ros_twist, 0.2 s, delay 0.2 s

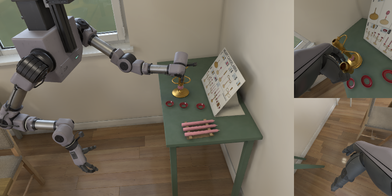R 241 -297 70, 36 55 -75, 26 -84 -48, 96, tips 15 -12 123, 26 105 124, 5 106 125, -16 106 122, -40 102 103. L 627 281 215, 0 0 -100, 26 -97 0, 41, tips 15 -19 124, 23 -74 125, 5 -75 125, -11 -40 66, -27 -38 60. Base. Camera 784 -922 1033, -25 74 -62, 97 24 -10

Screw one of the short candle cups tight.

right_twist: {linear: {x: 0.000, y: 0.000, z: 0.000}, angular: {x: 0.00, y: 0.00, z: 0.00}}
right_gripper: {position: 0.096}
right_thumb: {thumb_x: 0.000, thumb_y: 0.000, thumb_z: 0.000}
right_index: {index_x: 0.000, index_y: 0.000, index_z: 0.000}
right_middle: {middle_x: 0.000, middle_y: 0.000, middle_z: 0.000}
right_ring: {ring_x: 0.000, ring_y: 0.000, ring_z: 0.000}
right_little: {little_x: 0.000, little_y: 0.000, little_z: 0.000}
left_twist: {linear: {x: 0.001, y: 0.000, z: -0.004}, angular: {x: 0.00, y: 0.00, z: 0.00}}
left_gripper: {position: 0.037}
left_thumb: {thumb_x: 0.001, thumb_y: -0.019, thumb_z: 0.004}
left_index: {index_x: 0.000, index_y: 0.010, index_z: 0.000}
left_middle: {middle_x: 0.000, middle_y: 0.014, middle_z: 0.000}
left_ring: {ring_x: 0.000, ring_y: 0.000, ring_z: 0.000}
left_little: {little_x: 0.000, little_y: 0.000, little_z: 0.000}
cmd_vel: {linear: {x: 0.000, y: 0.000}, angular: {z: 0.00}}
